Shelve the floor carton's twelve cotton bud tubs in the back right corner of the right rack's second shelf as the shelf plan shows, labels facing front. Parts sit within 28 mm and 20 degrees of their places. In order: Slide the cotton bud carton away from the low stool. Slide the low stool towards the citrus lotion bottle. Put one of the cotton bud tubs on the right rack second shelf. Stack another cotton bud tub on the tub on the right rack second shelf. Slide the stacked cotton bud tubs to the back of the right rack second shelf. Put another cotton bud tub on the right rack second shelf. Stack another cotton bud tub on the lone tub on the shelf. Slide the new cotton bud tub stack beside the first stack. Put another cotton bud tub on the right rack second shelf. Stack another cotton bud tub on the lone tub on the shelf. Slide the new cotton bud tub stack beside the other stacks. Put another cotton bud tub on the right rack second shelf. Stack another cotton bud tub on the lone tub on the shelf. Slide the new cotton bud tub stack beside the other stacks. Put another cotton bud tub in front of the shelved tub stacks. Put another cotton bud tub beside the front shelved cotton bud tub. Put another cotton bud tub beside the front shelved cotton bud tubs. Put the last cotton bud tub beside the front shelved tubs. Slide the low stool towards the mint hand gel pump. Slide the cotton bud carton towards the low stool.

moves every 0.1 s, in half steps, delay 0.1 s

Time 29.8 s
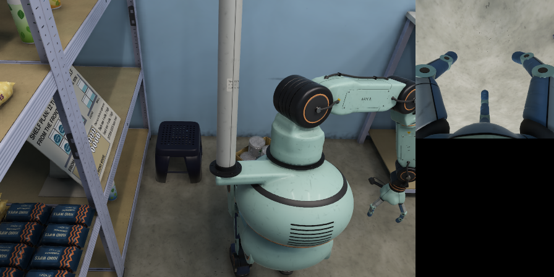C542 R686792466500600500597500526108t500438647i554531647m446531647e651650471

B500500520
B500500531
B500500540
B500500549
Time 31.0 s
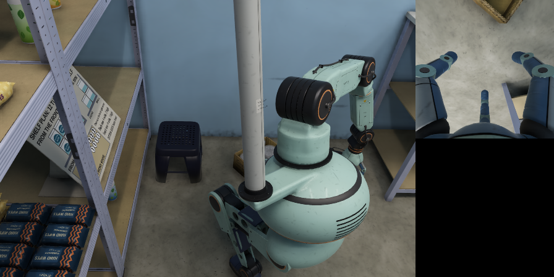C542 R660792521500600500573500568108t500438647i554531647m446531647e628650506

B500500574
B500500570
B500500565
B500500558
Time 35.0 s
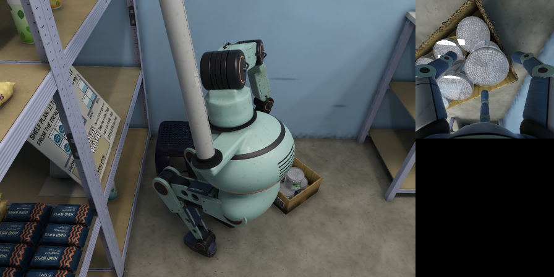C542 R570805586500600500543500590108t500438647i554531647m446531647e543663559

R500536500
R499528502
R499518502t500508500i495497500m504498500
R500510500t500514500i490494500m509494500
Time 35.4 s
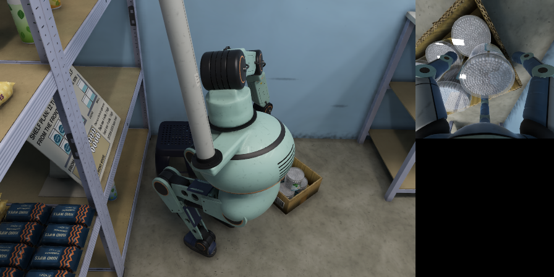C542 R570813586500600500543500590108t500438647i554531647m446531647e543672556

Ri490494500m509494500
Ri490494500m509494500
Ri499500500m510495500
Rt500502500i502501500m509495500
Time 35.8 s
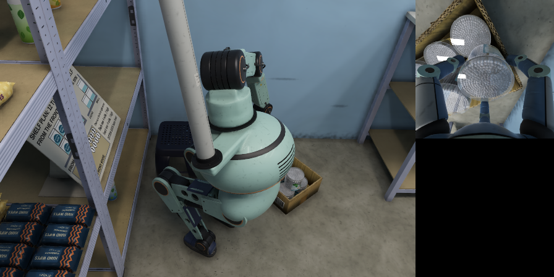C542 R570813586500600500543500590084t500451647i543525647m456525647e543674555

Rt500503500m499501500
Rt500502499i495497499m502499499
Rt500508499i487493499m508494498
Rt500512498i481489497m517490496
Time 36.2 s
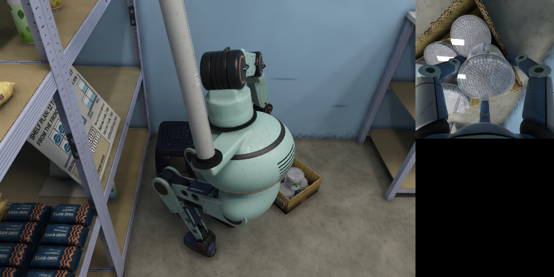C542 R570813586500600500543500590082t500452647i544525646m458524647e543674555

R500498500t500514498i482489497m518490496
R500492500i483490497
R502484501
R502472501m517491497
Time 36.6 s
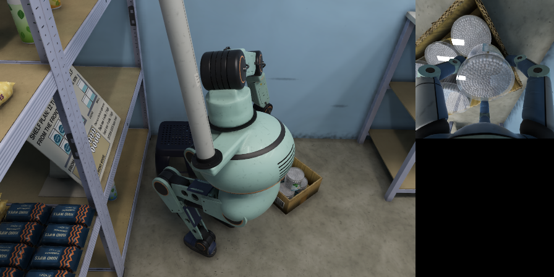C542 R570812586500600500543500590080t500453647i543524646m459523646e543673555

R500458500i483490497
R500438500
R500418500
R500402500
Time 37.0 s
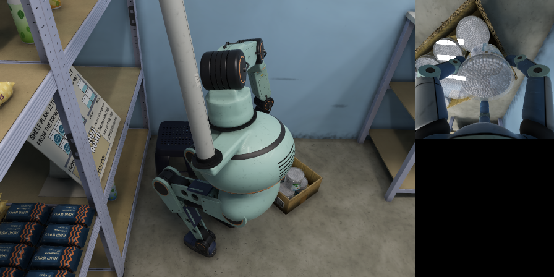C542 R570801586500600500543499590079t500453647i543524646m459523646e543662560

R498396499
R498414499
R499442497
R501470498
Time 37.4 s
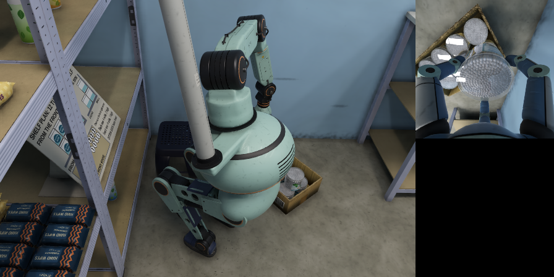C542 R570782586501600501543499590079t500453647i543524646m459523646e542641564

hold
hold
hold
hold
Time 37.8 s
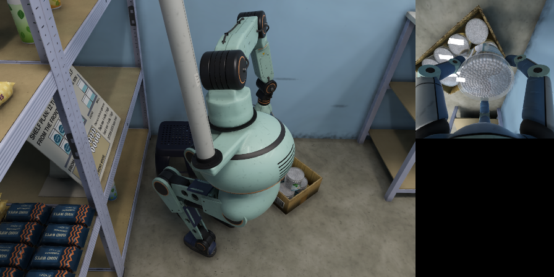C542 R570779586500600500543500590079t500453647i543524646m459523646e542637564

hold
R485492504500502500500
R466482511498506499500
R438470516498514499500
R414460519497518501500i483489497m516490497
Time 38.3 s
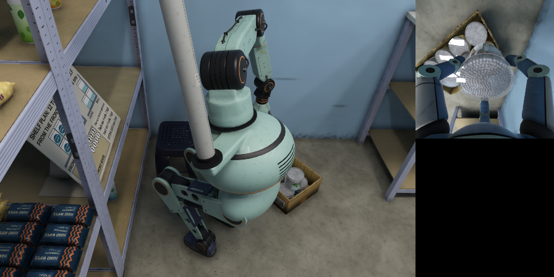C542 R566778587501600500545500590079t500453647i543524646m459523646e539635565

R397450516496520499500
R386446511497522498500
R385446505497524498500
R386446504497524498500
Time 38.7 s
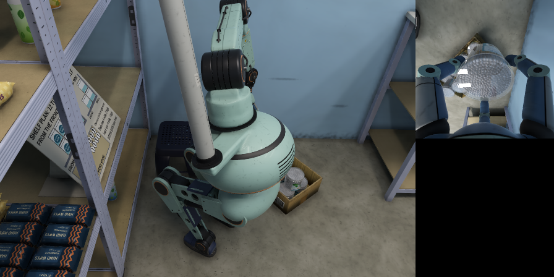C542 R545767590502600497558501582079t500452647i543524646m459523646e522624568

R384444503497522501500
R385444501499522502500
R384444503500522500500
R385446501498522499500
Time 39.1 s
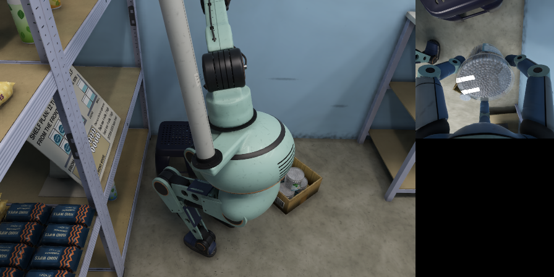C542 R519755591503600496571501570079t500452647i543524646m459523646e503611566

R385444501499522502500
R387442502501520503500
R387442502499520502500
R386442499500522500500
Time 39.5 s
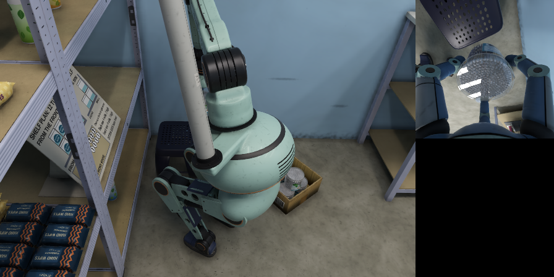C542 R494743592502600496581501558079t500452647i543524646m459523646e487601559

R384440495502522501500
R386440492502522501500
R389440489502522501500
R388440486502522501500
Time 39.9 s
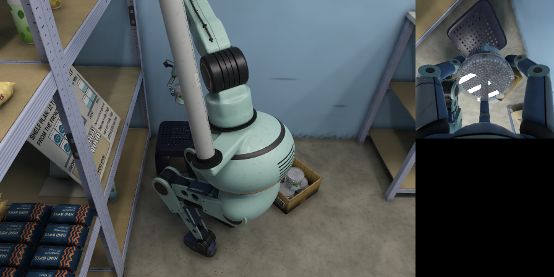C542 R469730591502600496590500544079t500452647i543524646m459523646e475592550

R390438483502520501500i484488497
R390438483502520501500
R390436483503522502500
R389440489503522502500
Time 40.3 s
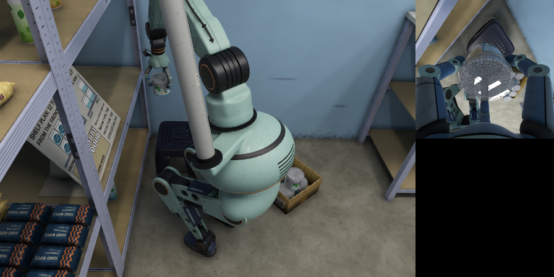C542 R444716588502600498596499529079t500452647i543523646m460523646e466585540

R394458512503518502500
R399478537501512503500
R417500554499506502500
R436514561
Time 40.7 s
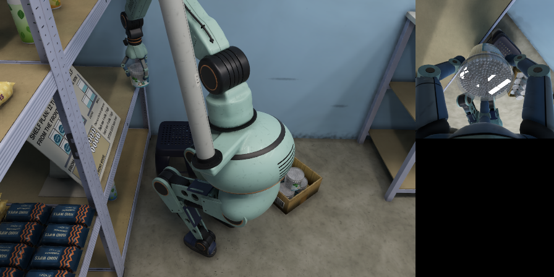C542 R421707591501600500599499516079t500452647i543523646m460523646e459588537

R456524553502500501500
R470526540i483489497m515490498
R481524524
R492518512
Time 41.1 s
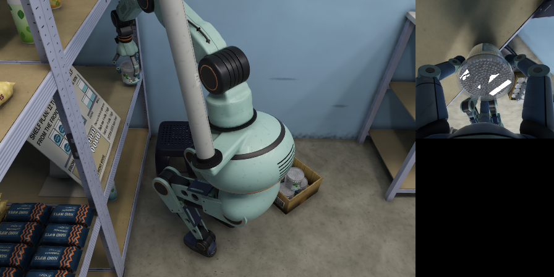C542 R410711602501600499599499515079t500452647i543523646m460523646e454604543

R498512503
R499508502
hold
hold
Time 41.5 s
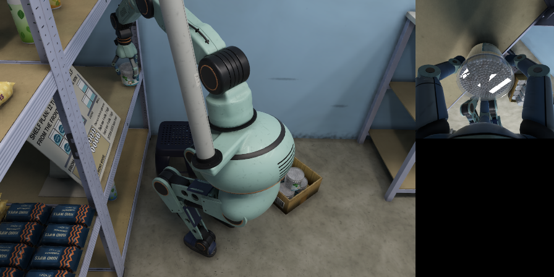C542 R409714603500600500599500515079t500452647i543523646m460523647e454608544

hold
Rm515489497
R500500500
R500504500
R500508500
R500510500
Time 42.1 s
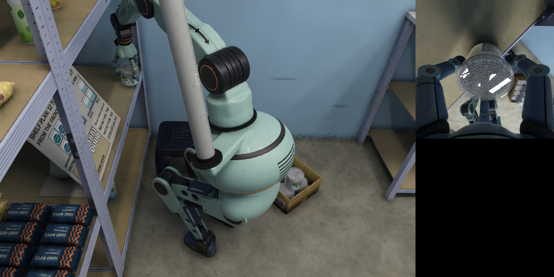C542 R409715603500600500599500515079t500452647i543523646m459522647e454608544

R500512500
R500512500
R500498500
R501498498
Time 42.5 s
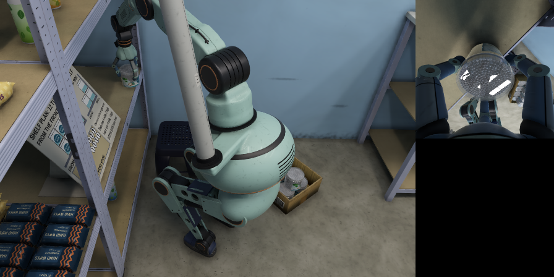C542 R409717604500600500599500515079t500452647i543523646m460522647e453610544

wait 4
Rt500511499i486491498m512491498
R502500501t500505499i494496499m505496499
Rt500499500i501500500m499500500
Rt500498500i503501500m498502500
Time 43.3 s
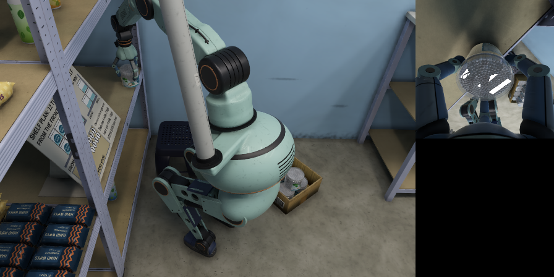C542 R409717603500600500599500515080t500452647i543523646m459522647e454609544

Rt500496500i504502500m496503500
Rt500495500i504503500m494504500
Ri502503500m495503500
Rt500498500i500502500m498502500
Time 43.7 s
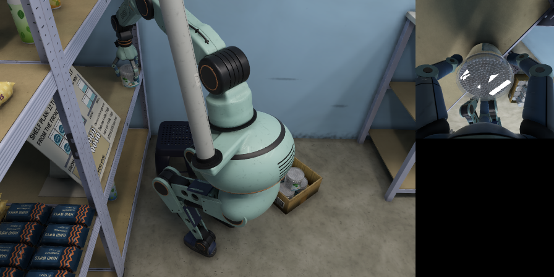C542 R409717603500600500599500515091t500446647i548526646m454525647e454609544

Rt500497500i502502500m497503500
R500488500t500496500i504502500m496503500
R500470500t500496500
R506442495
R514420483t500497500i502502500m498502500
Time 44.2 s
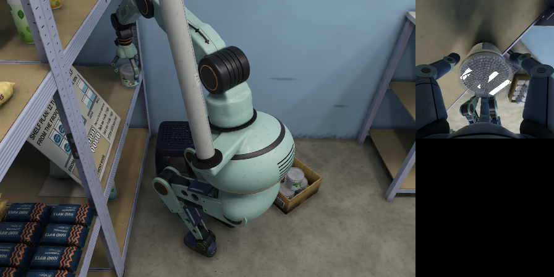C542 R409714603500600500599500515100t500442647i550529647m450529647e454607543

R538436458t500495500i504503500m495503500
R564472435497500501500i504503500
R590504436t500497500
R605530453494502501500
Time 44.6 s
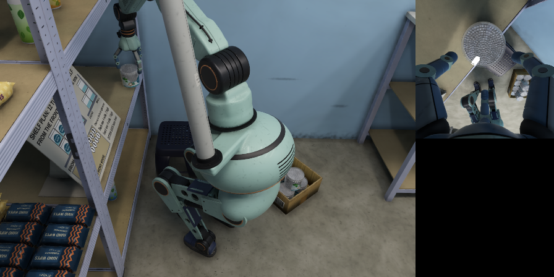C542 R417701595499600500599501515109t500437647i554531647m446531647e459588537

R612546468492502502500
R614552479493504503500
R613552483494506501500
R615552485496506499500
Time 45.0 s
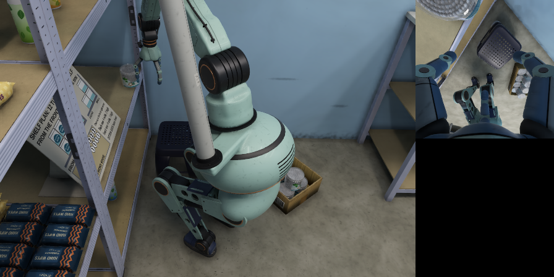C542 R441710586497600496599503513111t500436647i555532647m445532647e467581538

R617552486496506499500
R614552486498506499500
R614552486498508499500
R613552483497510498500
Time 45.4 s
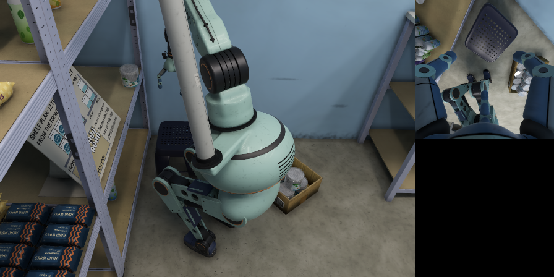C542 R467722583496600494600504508111t500436647i555532647m445532647e476583545

R613552481496512495500
R614554479496512495500
R614556476498512496500
R611556472498512496500
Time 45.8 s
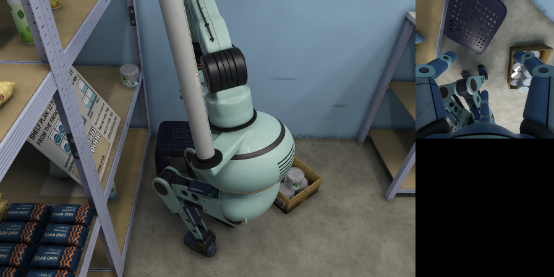C542 R492733578497600491600503500111t500436647i555532647m445532647e486590553

R609556468496512495500
R610556467496512495500
R611554465496512495500
R609550466498512496500
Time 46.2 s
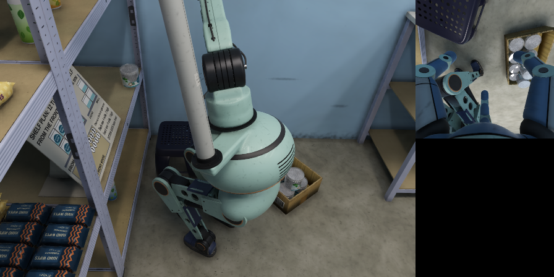C542 R516746571499599489600500490111t500436647i555532647m445532647e501599562

R613550463498514496500
R611546465499514497500
R613544463499512497500
R614542462501512498500
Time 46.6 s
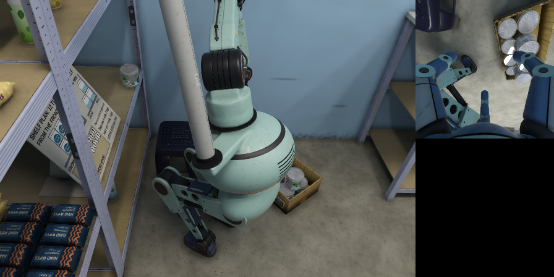C542 R540757563499599487598498480111t500436647i555532647m445532647e521610565

R615540460503512499500
R615538460504512498500
R614536457504510498500
R613536456507510497500
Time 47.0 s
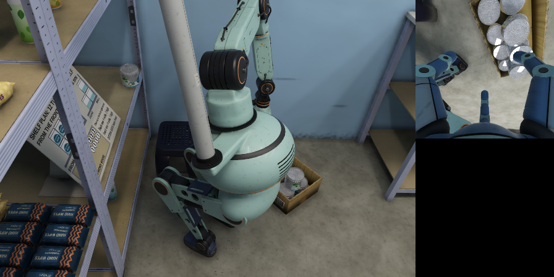C542 R566766554498599489596499471111t500436647i555532647m445532647e545619562

R611538452508510498500
R608540446508510498500
R600546443508510496500
R595556439508510496500
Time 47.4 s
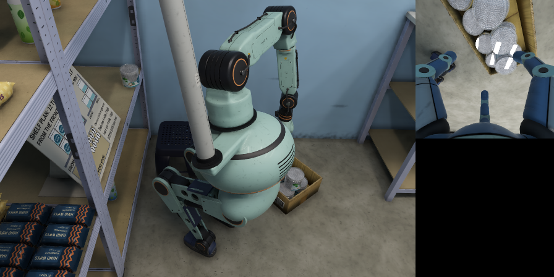C542 R589774543497600494593500464111t500436647i555532647m445532647e568628551

R577566444507508497500
R557572452507506497500
R535564471504504498500
R515548489
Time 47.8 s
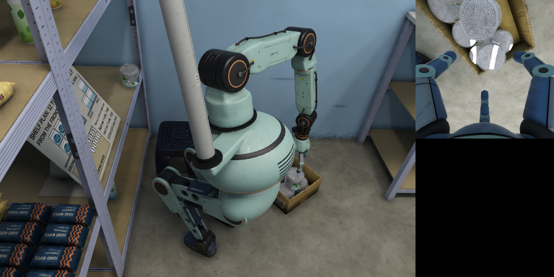C542 R606788531499600500591501458111t500436647i555532647m445532647e583642537

R504526498
hold
hold
R499514509501500498500
